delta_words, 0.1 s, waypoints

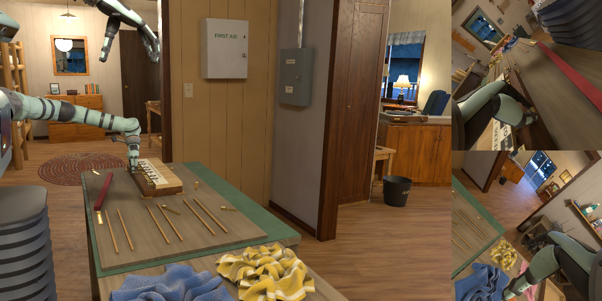R -195 -15 751, 0 100 0, 92 0 40, 81, tips 13 -10 103, 18 89 104, 3 90 105. L -402 446 1511, -5 100 -3, -44 0 90, 2, tips 13 -29 104, 13 -49 106, 6 -37 55. Base. Camera 506, 0 23 97, 100 -1 0

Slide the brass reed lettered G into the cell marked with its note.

R right 0 tipaway 0 L right 21 away 9 tipaway 0 close 2t501493498i501508498m500500500 B500499500
